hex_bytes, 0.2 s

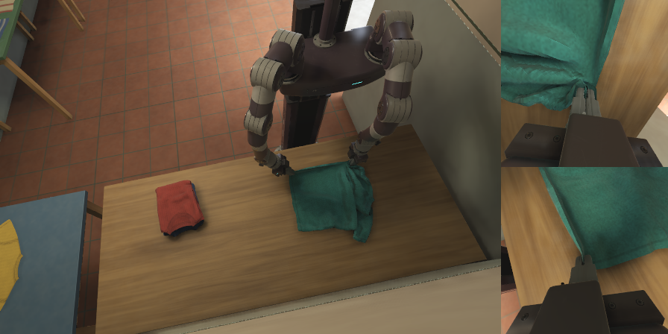R 113 1233 562, 62 78 -5, -9 1 -100, 3. L 425 1233 609, 0 100 0, -19 0 98, 5. Base. Camera 2073, -7 90 44, 100 7 0

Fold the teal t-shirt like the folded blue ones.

800800800800800800FFF80A872815800800800F41800800800
